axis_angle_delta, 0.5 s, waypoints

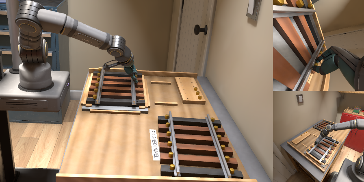R 486 -33 64, 45 -5 -89, 10 100 0, 3, tips 10 28 104, 14 49 106, 6 38 53. Base. Camera 421 -1274 578, 5 91 -41, 100 -3 6

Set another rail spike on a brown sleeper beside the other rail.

position: 0.1 -0.2 0.9; rotation: -0.03 0.23 -0.97 0.6; gripper: 1.4; thumb: 0.1 -1.0 0.0; index: 0.0 1.2 -0.1; middle: 0.0 -0.1 0.4
base: 0.0 0.0 0.0
